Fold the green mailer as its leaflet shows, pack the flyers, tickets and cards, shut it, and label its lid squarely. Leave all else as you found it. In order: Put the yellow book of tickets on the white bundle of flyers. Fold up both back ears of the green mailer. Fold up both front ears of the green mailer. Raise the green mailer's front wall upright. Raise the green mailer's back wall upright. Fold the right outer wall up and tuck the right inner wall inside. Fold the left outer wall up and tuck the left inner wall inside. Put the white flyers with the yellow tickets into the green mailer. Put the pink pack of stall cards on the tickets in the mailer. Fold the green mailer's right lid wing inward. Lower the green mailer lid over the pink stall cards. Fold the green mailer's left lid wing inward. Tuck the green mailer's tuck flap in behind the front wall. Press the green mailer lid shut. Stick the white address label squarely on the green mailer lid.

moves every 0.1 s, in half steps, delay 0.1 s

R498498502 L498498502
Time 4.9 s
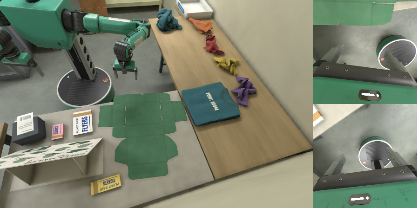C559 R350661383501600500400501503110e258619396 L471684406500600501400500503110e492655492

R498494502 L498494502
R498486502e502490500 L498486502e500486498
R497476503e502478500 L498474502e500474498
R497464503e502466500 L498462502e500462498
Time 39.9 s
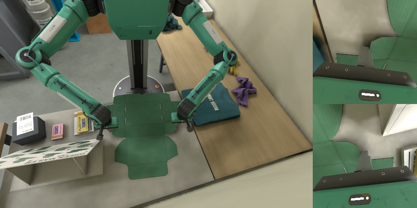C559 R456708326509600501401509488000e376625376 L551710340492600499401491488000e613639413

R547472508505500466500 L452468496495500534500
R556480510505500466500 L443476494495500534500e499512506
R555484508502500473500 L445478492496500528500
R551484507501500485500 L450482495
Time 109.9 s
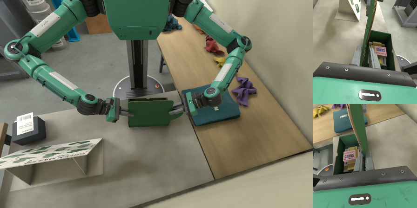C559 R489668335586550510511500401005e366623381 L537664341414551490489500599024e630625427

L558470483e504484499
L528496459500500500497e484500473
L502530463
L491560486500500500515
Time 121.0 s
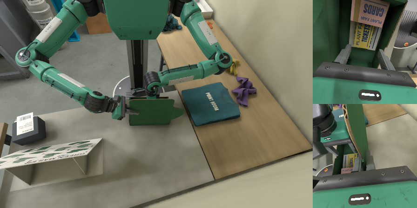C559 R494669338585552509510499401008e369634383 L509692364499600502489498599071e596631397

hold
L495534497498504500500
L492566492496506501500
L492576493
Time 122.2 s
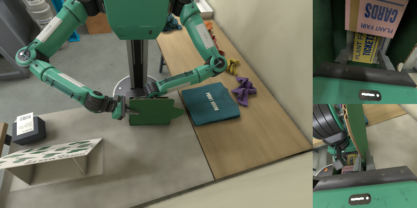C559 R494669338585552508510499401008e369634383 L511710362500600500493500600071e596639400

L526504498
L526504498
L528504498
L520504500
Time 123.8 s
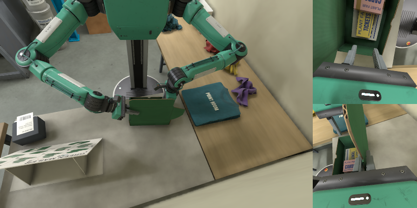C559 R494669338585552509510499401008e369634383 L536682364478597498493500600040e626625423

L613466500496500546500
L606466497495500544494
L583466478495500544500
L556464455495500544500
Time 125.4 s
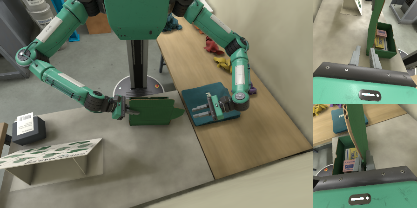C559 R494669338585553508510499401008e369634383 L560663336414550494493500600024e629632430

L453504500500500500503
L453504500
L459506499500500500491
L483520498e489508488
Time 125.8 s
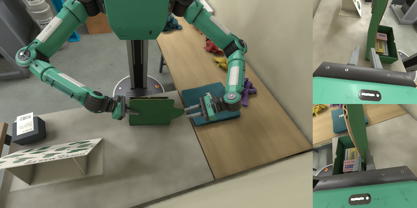C559 R494669338585553508510499401008e369634383 L551664335414550494493500600027e626634428

L507534496500500500512e492508493
L512526508
R499502504498502500500 L503508522500500500529
L492498530
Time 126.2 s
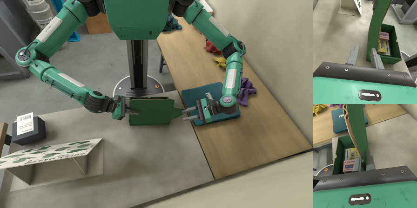C559 R494669338585553508510499401008e369634383 L551669336414550494493500600046e627635429

R498502502498502500500 L481498533498500500508
R499502504494502501500 L470498533494500499500
R498502509488504501500e492490502 L461498535487500499508
R498504517480504500500 L453500537479500498500
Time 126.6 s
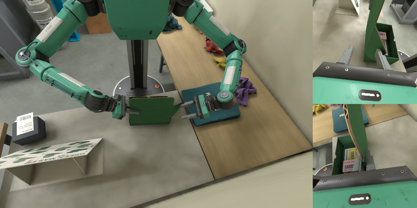C559 R494669339585552508512495401008e368633383 L547669342414550492493503600066e630636434

R497506523473504500500 L451504539473500500504
R498508527469502499500 L455508537469500499500
R496512529465502499500 L461510537465500498500
R496514529465502499500 L471514535462500496500e512506534
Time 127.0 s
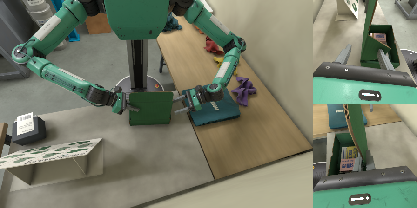C559 R494670344586552496510475404008e363632387 L538671350414548483493523597070e632638441

R497516531463502498500 L480514531462500496496
R497520531463500498500 L490514527463500498500
R497522533463500498500 L496516528461500498494
R499524533463500498500 L498520527458500497500
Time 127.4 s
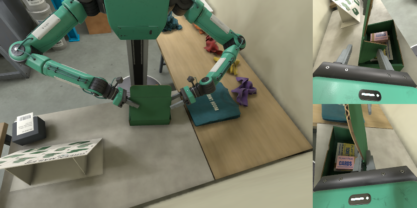C559 R493673350586547481509449415008e359635391 L535674356415543470494549587063e635640451

R499526531463500498500 L497522525460500496497
R500528529463500498500 L497522523462500496500
R502528526463500498500 L498524521463500498497
R501530524465500498500 L498524519461500498500
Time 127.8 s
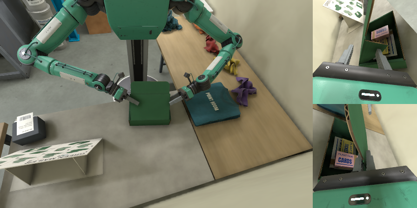C559 R493678356587538468508426433008e357649403 L535679361416535459496572569057e634646461

R502528520467500497500 L500524516465500498500e483544543
R503520512479500498500 L498514511477500499500e487528525
hold
R502504502 L498500500
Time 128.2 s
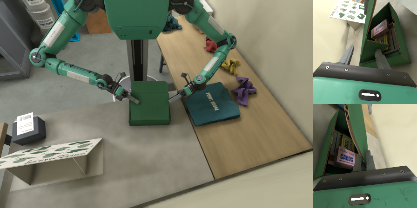C559 R493682359587530461507414449008e357658411 L535683364416527452497585552057e632652467

hold
L503496503
L529488518
L552476532506500501481
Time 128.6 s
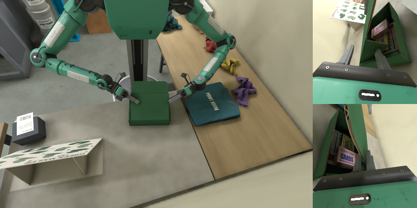C559 R493682359587530461507414449008e357658411 L536682365416526452497585553057e633651469

L549460526523498501500
L527446510541496501466
L509440496555496498500
L495442495559496497492
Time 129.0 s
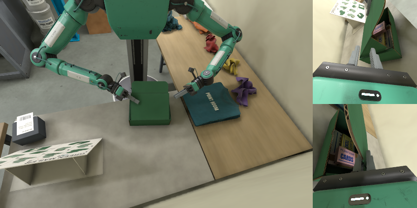C559 R493682359587530461507414449008e358658411 L544674369417536457496572569015e640635468

L466452501551492489500
L435464510538488479500
L409474516528484471500
L398482520524484468500
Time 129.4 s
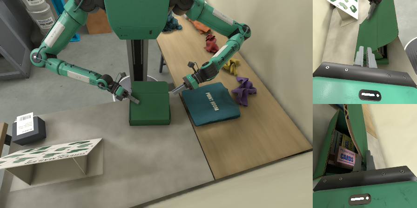C559 R493682359587530462507414449008e358658411 L535665369425558467497546589009e639630453

L392484520521484467500e444516365
L387482519523482464491
L387486519521482465500
L392492522517484468500
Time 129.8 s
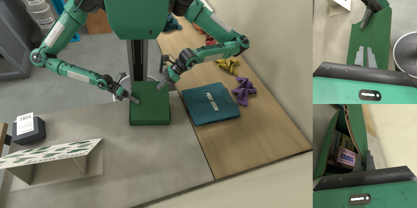C559 R493682359587530462507414449008e358658411 L512661374446579471496533594000e623633422

L409514522514490479500
L429538520506496490500
L458548522502498498500
R500502502 L483546526
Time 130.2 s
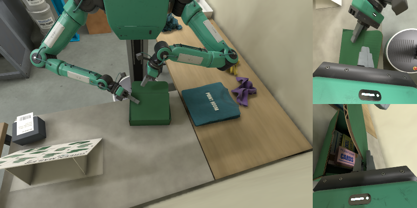C559 R493682359588530462507414449008e358658411 L494666378459587474494527596000e606638406

L497544531
L499548535
L500552529
L501552516
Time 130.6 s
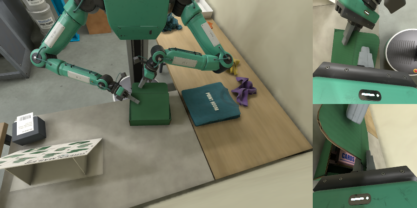C559 R493683360587531462509414450008e358658411 L493675383459587472493527596000e606644410

L501548496
L503544477
L504536464
L506524460
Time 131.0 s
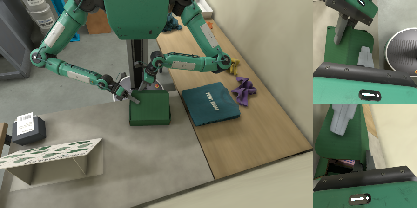C559 R493683359587531461509414450008e358659411 L493684380459587473494527596000e606647412

L504512462
L504504464
R500502508493498497500 L504510479
R499512513483498498500 L502522500e500504502
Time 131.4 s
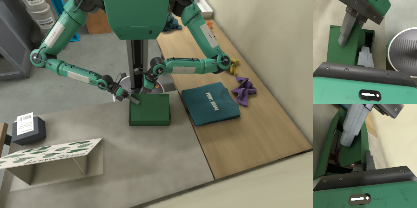C559 R493682358587530461507414450008e358659411 L494686373459587474494526596000e606646411

R500520518477498497500 L501530512
R500522520475498497500 L501532514
R500516516483498498500 L500522510
R501508512 L501510504
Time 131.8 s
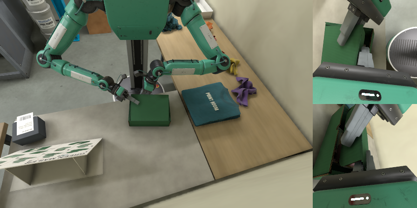C559 R493686360587522456506406466008e360668421 L493692376459588474494526596000e606649413

R502504508500496500500
R502502508
hold
R502502508502498500500 L502498498
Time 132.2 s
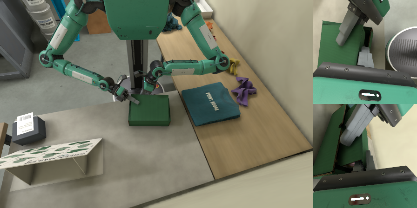C559 R493687360587521456506406467008e359668421 L493692376459588474494526596000e606649413

L506486511495500495500
L512470528487498487500
L521456532481494480500
L529454522478488474515
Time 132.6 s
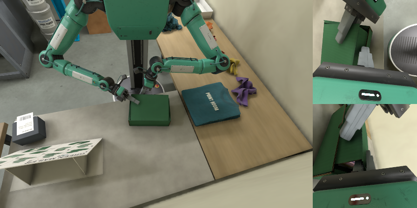C559 R493687361588521456506406467008e359668421 L496687380467588466495534594000e605647411

L535456509477486468500
L537456500478484464536
L538460496478484466500
L537470492479484472515
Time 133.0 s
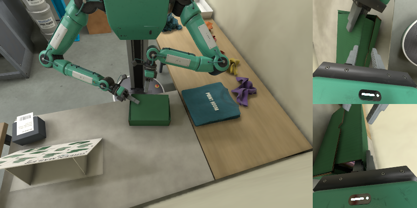C559 R493687361588521456506406467008e360668421 L503679381493586449495551586036e599643404

L535496484486490481500
L530526477494496489500
L528542471
L525544472500500498491
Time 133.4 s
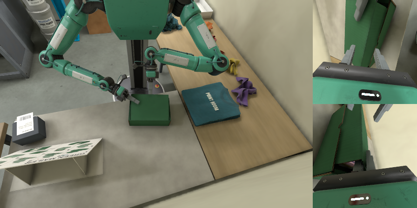C559 R493687361588521456506406467008e359668421 L510682376503582443496557582051e601642404

L517538474496500499500
L506528480492500500500
L502516489
L503506493496500501500
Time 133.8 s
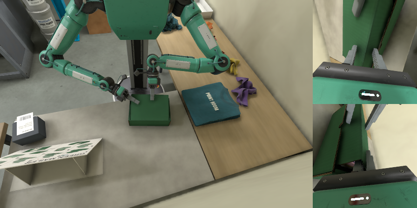C559 R493687361588521456506406468008e360668421 L512688372503580440496560580042e603644407

L502502498
hold
hold
R500496502506498501500 L502496498504500499500e499488494
R500490500513498501500 L501488496510500500500
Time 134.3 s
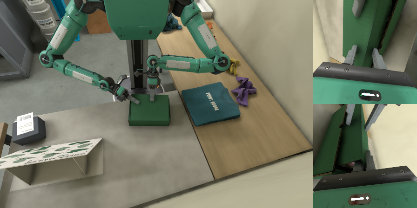C559 R493687361587521456506406467008e359668421 L512688371503580440496560580042e603643407

R500484498518498500500 L501482494515498501500
R500482498520500500500 L500478492517498502500
R500484498518500500500 L500480492517500502500
R500486498515498501515 L501484494515500501500
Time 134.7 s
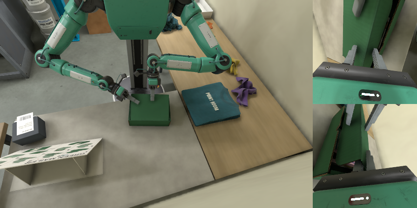C559 R493684360587527459507411455008e358661414 L512685370502586450495550586042e603639405

R500490500510498500500 L501488496508500500500
hold
hold
hold
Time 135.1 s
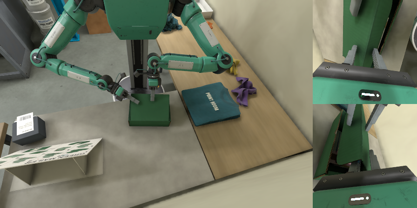C559 R493683359588529462507414450023e357659411 L512683369502589454496546589042e603638404

R485492507
R465486516
R444480527
R435476531500500500503
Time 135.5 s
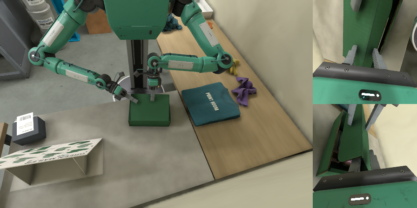C559 R488681361588529462507414450023e351654415 L512683369502589454496546589042e603638404

R427472532
R422472536
R442480527
R476490513
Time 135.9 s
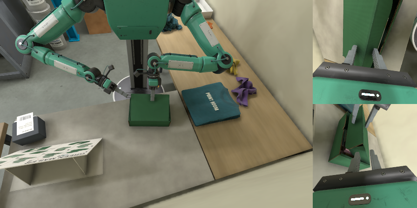C559 R472676368587530462507414450026e339642424 L512683369502589454496546589042e603638404

hold
hold
hold
hold
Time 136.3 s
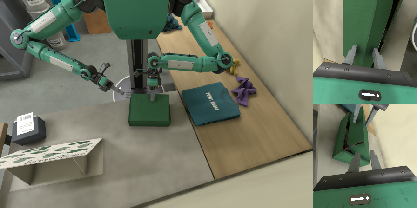C559 R471675369588529462507414450026e338641424 L512683369502589454496546589042e603638404

hold
R503500503
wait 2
R454502494497502503500 L501506504496500501500
R404508484495506505500 L501512506490500500500
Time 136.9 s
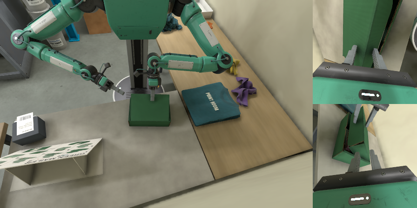C559 R471676369588529462507413450026e337639426 L512683369502589454496546589042e603639404

R379510481493506508500 L502518508485498499500
R380512483494506510500 L500520508484498500500
R381510481492506510500 L501520506482500500500
R383510481493506508500 L502518508485502499505
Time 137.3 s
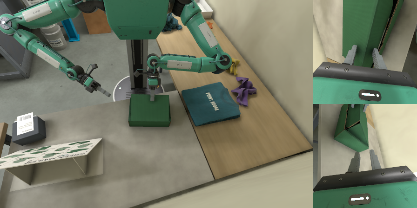C559 R445678365584533456511412454026e327620437 L512687370503583445495555583042e603642407

R383510481493506508500 L501512512506502501500
R384510483494506510500 L500506516527504500504
R384510483494506510500 L500506518539504502500
R384510483494504510503 L501508516542502503500
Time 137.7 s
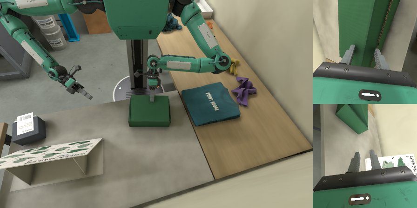C559 R420680361580536451514411458026e324605443 L512689373502587452497548587052e603642406

R384510483493504508500 L501512514542500503500e494488489
R386510482492506508500 L500516510539500502500
R386510482492506510500 L502518508533500501500
R384510483494506510500 L501518506525500501500
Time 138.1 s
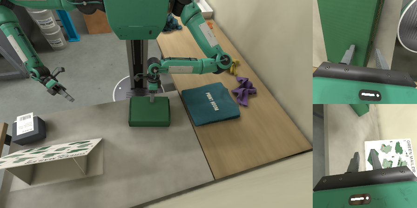C559 R395683357576538447518409462029e324596446 L511692375500598479497521598052e602640405

R384510483494506510500 L503518505518500500500
R383510481493506508500 L503518503513500501500
R385510480493506508500 L502516502
R386510482494506510500 L500512502
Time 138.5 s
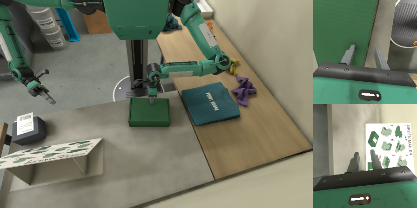C559 R370685353571540442522409465029e324594446 L512696375500600491497509600052e602642405

R386510482494506510500 L500506502
R384510483494506510500
R383510481494506510500
R394508482493506508500
